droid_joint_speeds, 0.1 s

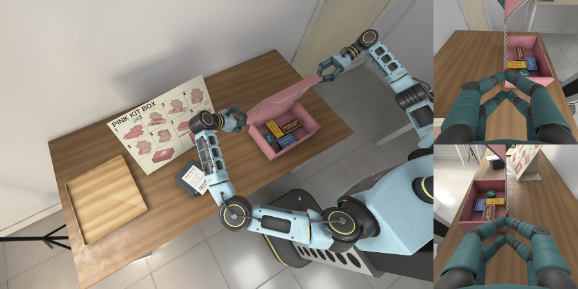R joints 72 42 -51 60 119 -93 16, 575 -201 203, -4 82 -58, 100 5 0, 0, tips 18 -3 131, 19 7 130, -19 7 131, -19 -5 131. L joints 68 55 -53 73 125 -86 19, 550 237 203, 5 -82 -57, -100 -6 0, 0, tips 19 5 131, 19 -7 131, -19 -5 131, -19 8 131. Torso joints 629. Base. Camera 220 537 898, 36 -21 -91, -47 -88 1

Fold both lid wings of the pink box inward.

[-0.18, 0.23, 0.06, 0.55, 0.06, 0.14, 0.22, 1.00, 0.000, 0.000, 0.000, 0.000, 0.000, 0.000, 0.000, 0.000, 0.000, 0.000, 0.000, 0.000, -0.19, 0.26, 0.06, 0.56, 0.07, 0.24, 0.19, 1.00, 0.000, 0.000, 0.000, 0.000, 0.000, 0.000, 0.000, 0.000, 0.000, 0.000, 0.000, 0.000, 0.000, 0.000, 0.000, 0.00]
